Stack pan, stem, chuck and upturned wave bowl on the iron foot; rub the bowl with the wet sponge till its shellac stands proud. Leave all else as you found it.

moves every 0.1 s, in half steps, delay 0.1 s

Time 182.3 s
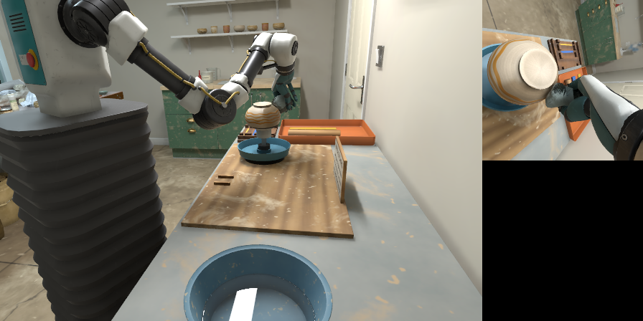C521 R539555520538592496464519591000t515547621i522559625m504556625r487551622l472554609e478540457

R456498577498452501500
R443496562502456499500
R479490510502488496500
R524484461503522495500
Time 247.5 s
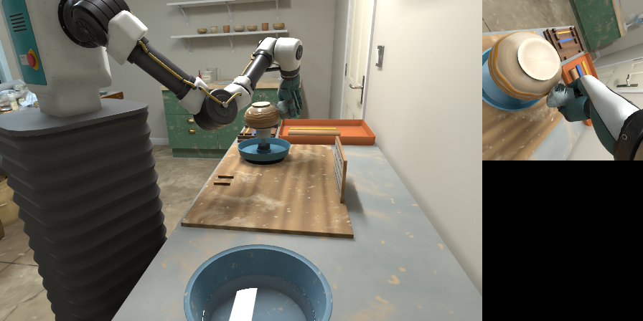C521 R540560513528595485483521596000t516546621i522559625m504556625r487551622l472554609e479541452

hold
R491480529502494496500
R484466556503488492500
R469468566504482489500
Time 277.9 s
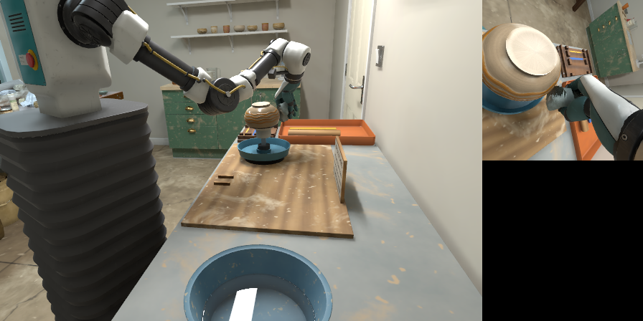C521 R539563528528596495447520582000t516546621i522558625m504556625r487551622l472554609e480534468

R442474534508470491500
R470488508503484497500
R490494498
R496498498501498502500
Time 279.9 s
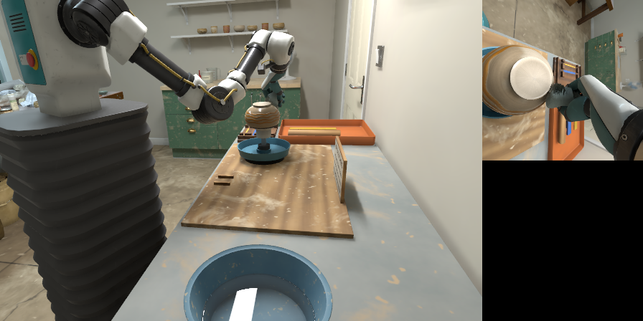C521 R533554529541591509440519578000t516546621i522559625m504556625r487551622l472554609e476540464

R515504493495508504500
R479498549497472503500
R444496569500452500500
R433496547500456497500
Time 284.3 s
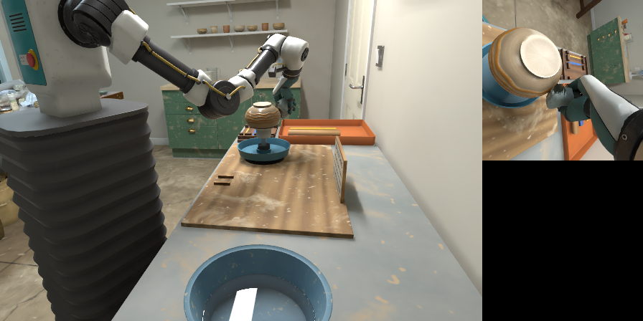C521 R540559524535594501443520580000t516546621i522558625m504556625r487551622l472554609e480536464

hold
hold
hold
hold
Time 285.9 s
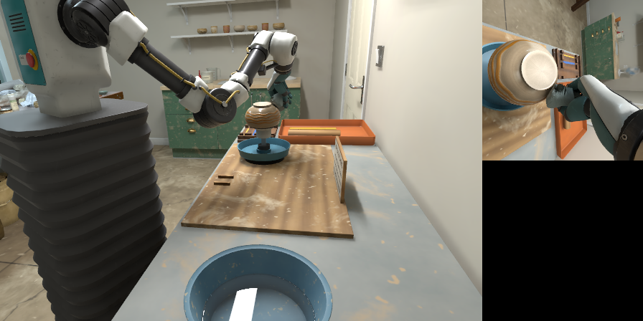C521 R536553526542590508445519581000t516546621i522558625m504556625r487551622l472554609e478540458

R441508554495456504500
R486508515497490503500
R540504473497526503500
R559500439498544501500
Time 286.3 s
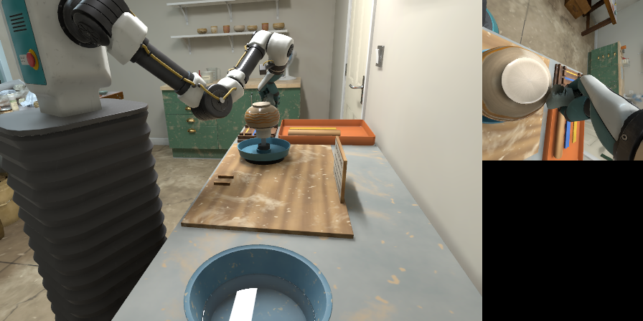C521 R532556532538592510434520572000t516546621i522559625m504556625r487551622l472554609e476538467

R542498435502540499500
R503488485505506496500
R466480540503472495500
R436484557505454493500
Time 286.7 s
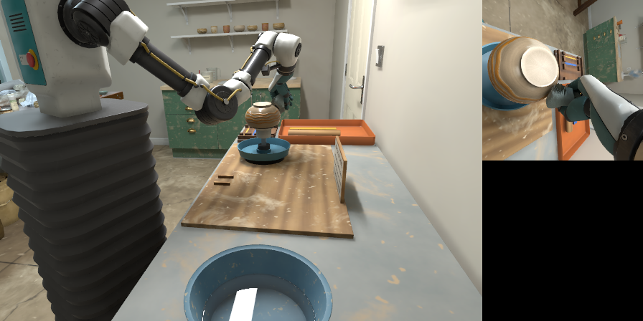C521 R535554528540591509439519577000t516546621i522558625m504556625r487551622l472554609e478538463

R432492540506456495500
R477494504503488497500
R532494473500524500500
R555500448498544501500
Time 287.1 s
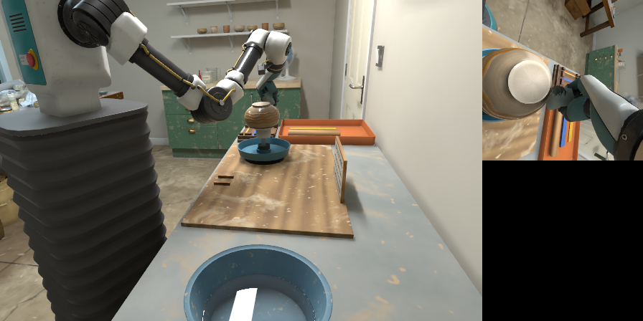C521 R529553533541590516430519568000t516546621i522559625m504556625r487551622l472554609e475540465

R544506447498540501500
R513506494495508504500
R480506551492472507500
R447516574489454509500
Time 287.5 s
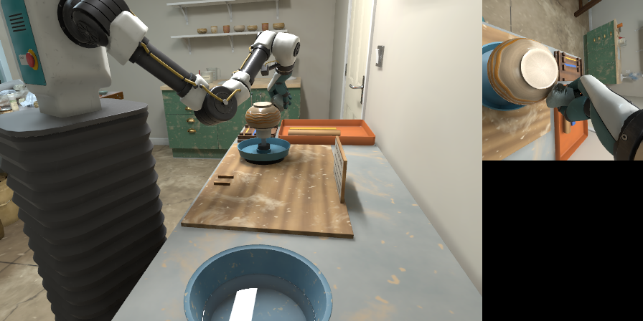C521 R535555529539592509437520575000t516546621i522558625m504556625r487551622l472554609e478538465

R439528561486458512500
R492540518485490513500
R554546474483524514500
R573548435483542514500
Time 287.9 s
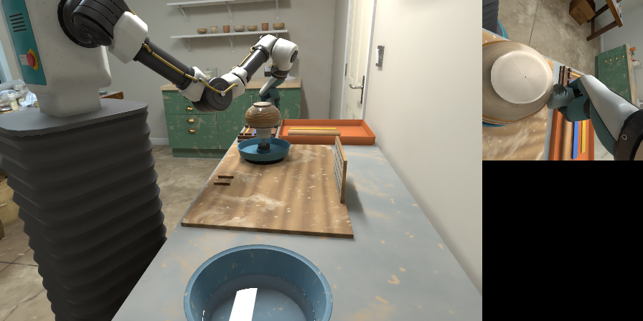C521 R530563536530595504426520564000t516546621i522559625m504556625r487551622l472554609e475534476

R554544425486540515500
R510534478489510512500
R468522543491476508500
R429508568494458505500
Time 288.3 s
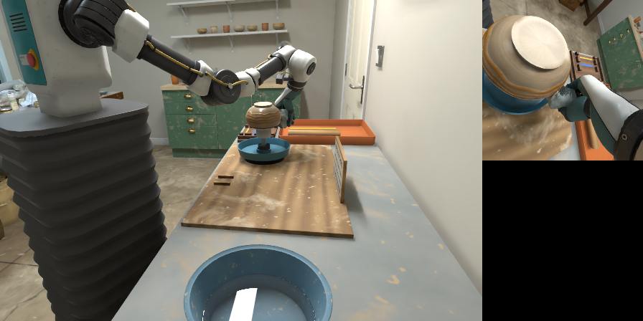C521 R537572530519598491432520570000t516546621i522558625m504556625r487551622l472554609e480527479

R421500546494462502500
R476500502496490501500
R541502465498522501500
R567500434500542500500
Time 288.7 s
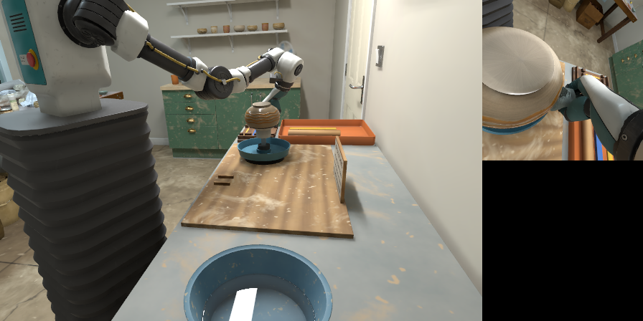C521 R531573534519598489425521563000t516546621i522559625m504556625r487551622l472554609e478525483

R552498429502540499500
R510496484503510497500
R469492550503474497500
R433482573503458497500
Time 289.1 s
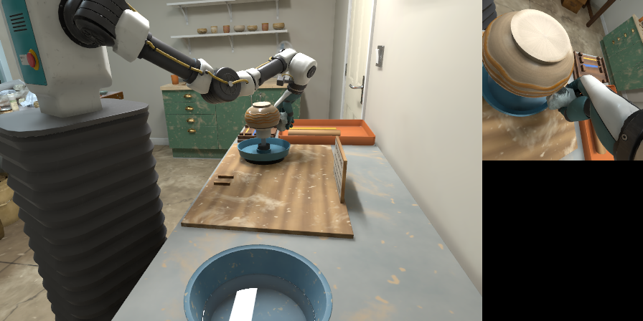C521 R536574530518598489430520569000t516546621i522558625m504556625r487551622l472554609e480526480

R426476555505464496500
R481480508508492493500
R548482467509522492500
R575480433509540492500
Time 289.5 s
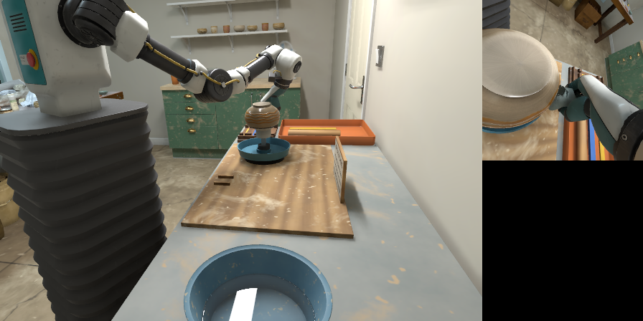C521 R530570536523597495424521561000t516546621i522559625m504556625r487551622l472554609e476529482

R558474429511538491500
R508464488512508490500
R460454552512474490500
R425452569511460488500
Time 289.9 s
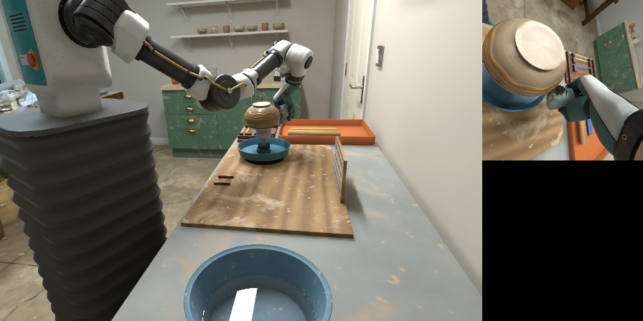C521 R538565529528596500435520573000t516546621i522558625m504556625r487551622l472554609e480532471

R417460545509464489500
R444478514506478495500
R476490500
hold
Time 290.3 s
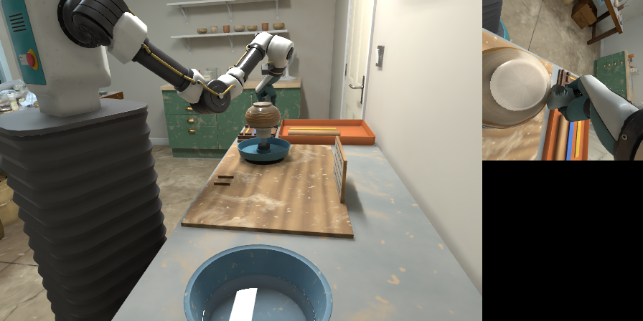C521 R525558538533594511422521558000t516546621i522559625m504556625r487551622l472554609e474536475

R499498498
hold
hold
hold
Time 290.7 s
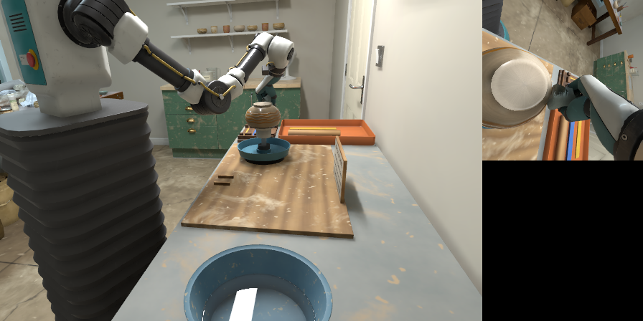C521 R525559538532594511421520559000t516546621i522559625m504556625r487551622l472554609e474536475

hold
R525518474495514504500
R548536451489528509500
R546528453491534508500
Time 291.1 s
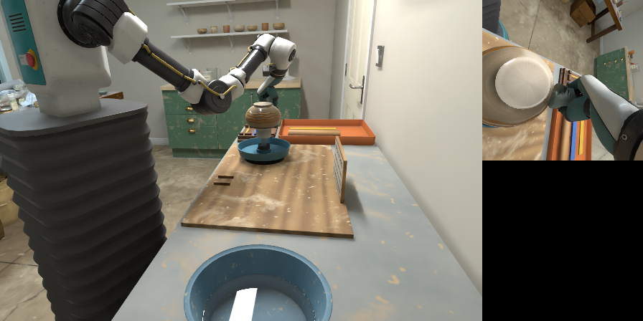C521 R530562533530595505427520565000t516546621i522559625m504556625r487551622l472554609e476535472

R527510467495534504500
R515500471497538500500
R511496470497542500500
R511496467497546503500
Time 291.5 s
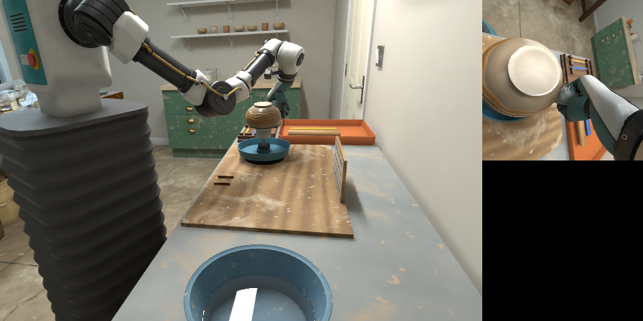C521 R535564528528596495444520580000t516546621i522559625m504556625r487551622l472554609e477536469

R512498461498550504500
R509500458498552504500
R505500456497554505500
R501498455500556506500
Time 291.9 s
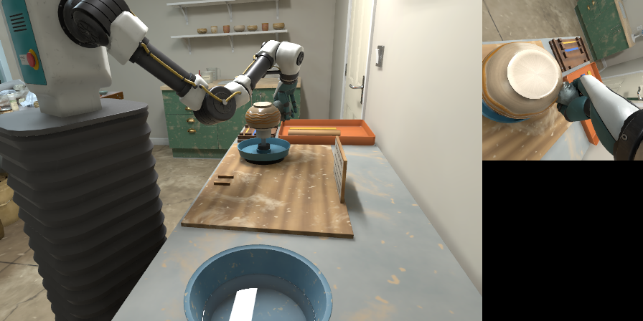C521 R537564520521597485475520595000t516546621i522559625m504556625r487551622l472554609e478539461

R497496453501558504500
R491498452503560503500
R487498454506562500500
R481498456509560498500
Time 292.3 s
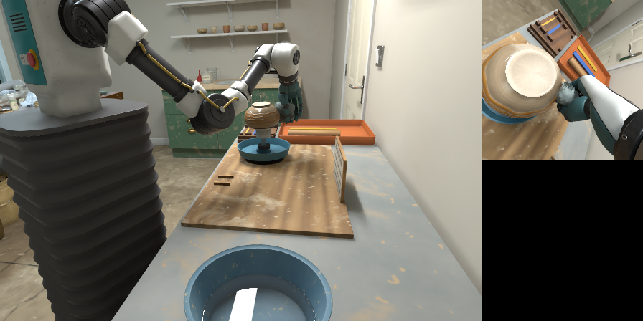C521 R537564509508598480522518596000t517546621i522559625m504556625r487551622l472554609e476544447

R476498460510558497500
R473498462512556495500
R470498468512554492500
R468498472511552491500
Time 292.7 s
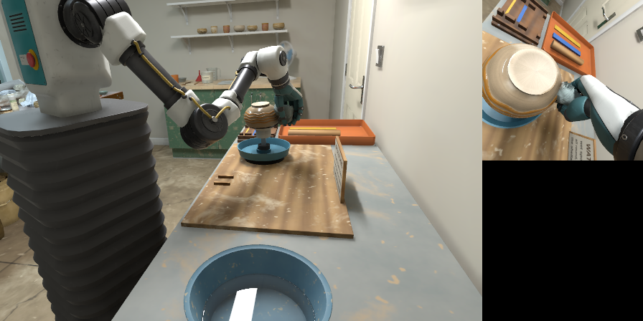C521 R533564502504599484556511582000t517546621i522559625m504556625r487551622l472554609e472547437

R466500476509548489500
R466500479508546491500
R467498483505542493500
R468498488503538495500
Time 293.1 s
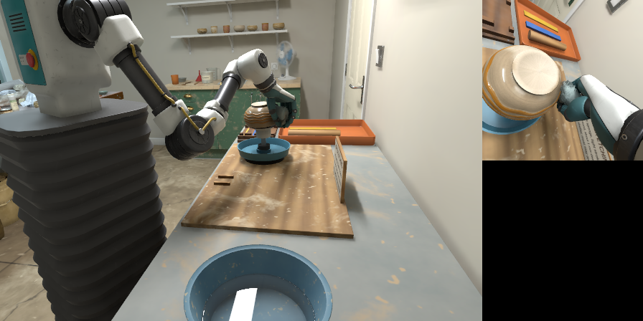C521 R527564497506599490583501555000t517546621i522559625m504555625r487551622l472554609e461554433

R472500489500532494500
R485496486500520494500
R497494481
R503494482
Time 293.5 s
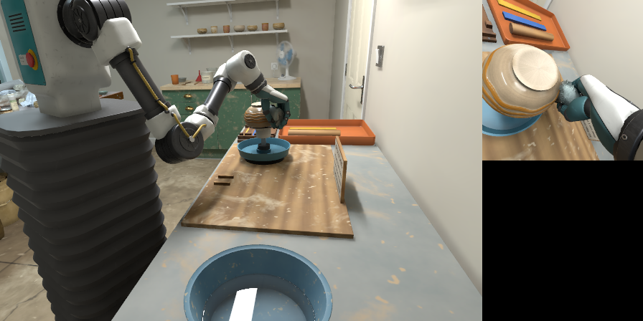C521 R524564494507599490591498541000t517546622i522559625m504555625r487551622l472554609e456557436

R502496487
hold
hold
hold
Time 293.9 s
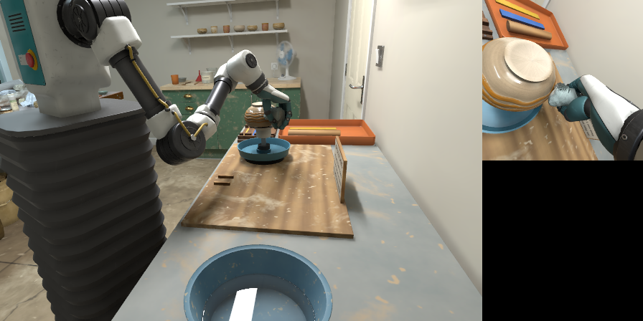C521 R525564492507599490591498542000t517546622i522559625m504556625r487551622l472554609e458556431

hold
R498496501
R500496503
hold
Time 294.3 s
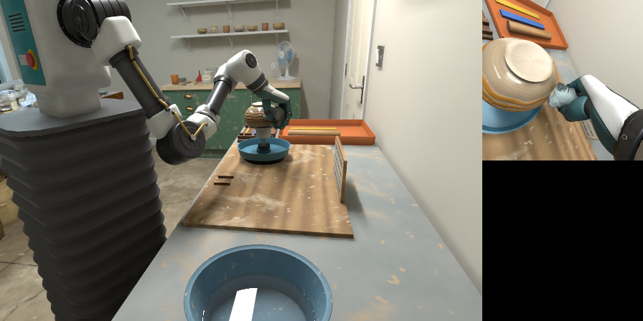C521 R525563492507599490591498542000t517546622i522559625m504556625r487551622l472554609e458556431

R497498503
hold
hold
R503468513486486496500
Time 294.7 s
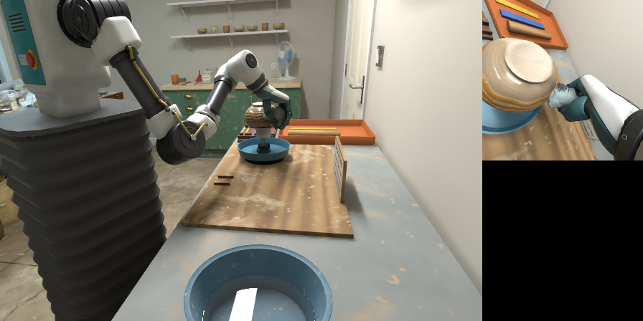C521 R525563492507599490591498542000t517546622i522559625m504556625r487551622l472554609e458556431

R504446523474476491500
R481452521475488492500
R462476511483500499500
R500484518487476500500
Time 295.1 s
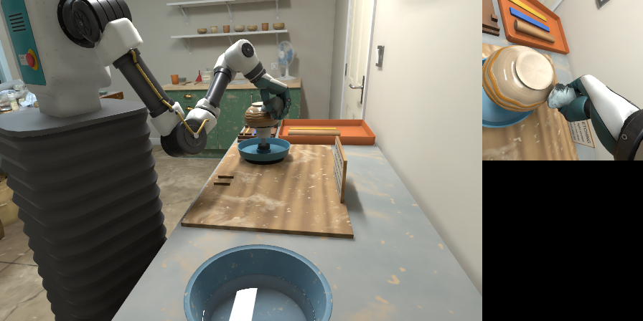C521 R523555495512596475587502550000t517546622i522559625m504556625r487551622l472554609e455557448

R552484537490442501500
R569492562493424504500
R551500572494428505500
R521502534495460507500
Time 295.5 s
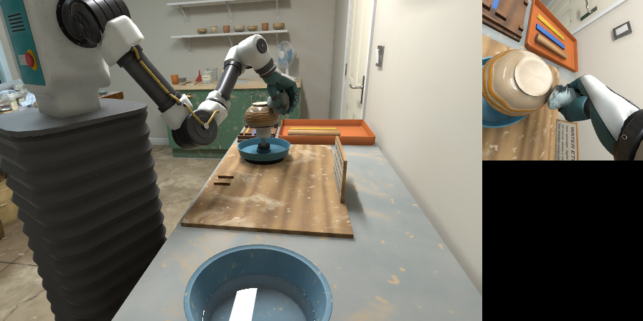C521 R533554504521595476560507580000t516546621i522559625m504556625r487551622l472554609e465552448

R494498481495496507500
R475502453497514508500
R471506457498512510500
R504506502498482507500
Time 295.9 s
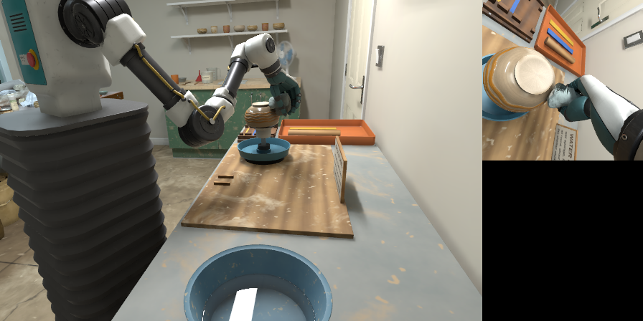C521 R532555501516595474555513582000t517546621i522559625m504555625r487551622l472554609e470549445

R540500553497450505500
R537498584497440503500
R513498583499452498500
R494492524499488496500
